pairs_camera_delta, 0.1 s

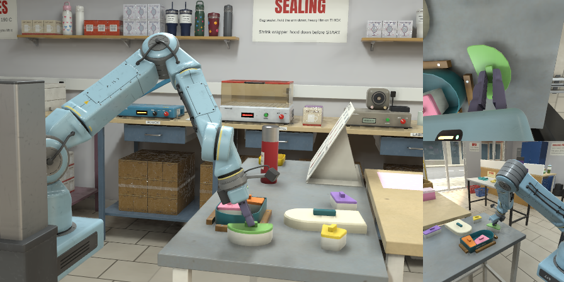R 89 183 1219, 39 92 10, -8 14 -99, 11. Camera 410, 2 -99 -15

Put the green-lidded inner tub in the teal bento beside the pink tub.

position x=+0 y=-5 z=-1 grip=-11
